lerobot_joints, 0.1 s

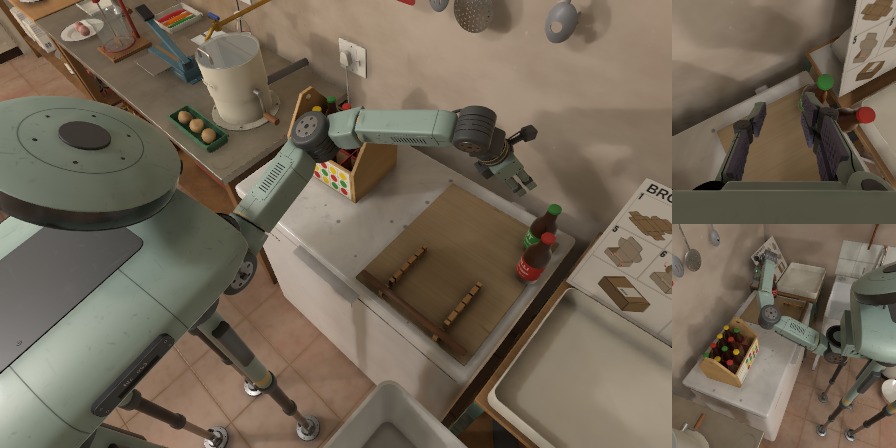R joints -1 110 76 79 99 80 -44, 755 -455 239, 49 -37 -79, -61 -79 0, 46. Torso joints 619. Base. Camera 42 -525 945, 44 40 -81, 58 -81 -8
{"j1.pos": -1.1, "j2.pos": 110.0, "j3.pos": 76.0, "j4.pos": 79.3, "j5.pos": 98.9, "j6.pos": 79.5, "j7.pos": -44.2, "grip.pos": 38, "t1.pos": 619.0, "forward.pos": 0.0, "left.pos": 0.0, "turn_left.pos": 0.0}

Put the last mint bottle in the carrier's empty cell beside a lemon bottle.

{"j1.pos": 7.5, "j2.pos": 109.1, "j3.pos": 78.6, "j4.pos": 69.3, "j5.pos": 100.5, "j6.pos": 76.4, "j7.pos": -39.7, "grip.pos": 38, "t1.pos": 619.0, "forward.pos": 0.0, "left.pos": 0.0, "turn_left.pos": 0.0}
